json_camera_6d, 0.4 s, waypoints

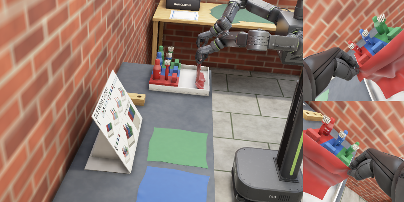R 300 -331 2215, -23 83 51, -97 -26 -1, 0, tips 14 31 104, 19 44 105, 6 41 106, -8 36 47, -18 36 43. L 270 -221 2024, -23 83 51, 96 26 1, 0, tips 13 -32 103, 20 -42 105, 4 -39 103, -8 -36 47, -18 -35 43. Base. Camera 996, 4 -87 -50
{"right": {"position": [0.300, -0.331, 2.215], "rotation": [-0.127, 0.491, -0.862, -0.965, -0.262, -0.007], "gripper": 0.000, "thumb": [0.014, 0.031, 0.104], "index": [0.019, 0.044, 0.105], "middle": [0.006, 0.041, 0.106], "ring": [-0.008, 0.036, 0.047], "little": [-0.018, 0.036, 0.043]}, "left": {"position": [0.270, -0.221, 2.024], "rotation": [0.127, -0.491, 0.862, 0.965, 0.264, 0.009], "gripper": 0.000, "thumb": [0.013, -0.032, 0.103], "index": [0.020, -0.042, 0.105], "middle": [0.004, -0.039, 0.103], "ring": [-0.008, -0.036, 0.047], "little": [-0.018, -0.035, 0.043]}, "base": [0.000, 0.000, 0.000]}

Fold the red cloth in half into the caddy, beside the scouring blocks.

{"right": {"position": [0.265, -0.306, 2.234], "rotation": [-0.127, 0.493, -0.861, -0.976, -0.217, 0.020], "gripper": 0.000, "thumb": [0.017, 0.060, 0.089], "index": [0.016, 0.028, 0.098], "middle": [0.003, 0.026, 0.096], "ring": [-0.009, 0.036, 0.047], "little": [-0.018, 0.036, 0.043]}, "left": {"position": [0.236, -0.196, 2.043], "rotation": [0.127, -0.492, 0.861, 0.976, 0.219, -0.019], "gripper": 0.000, "thumb": [0.016, -0.056, 0.091], "index": [0.015, -0.027, 0.098], "middle": [0.004, -0.028, 0.097], "ring": [-0.009, -0.036, 0.047], "little": [-0.018, -0.034, 0.043]}, "base": [0.000, 0.000, 0.000]}
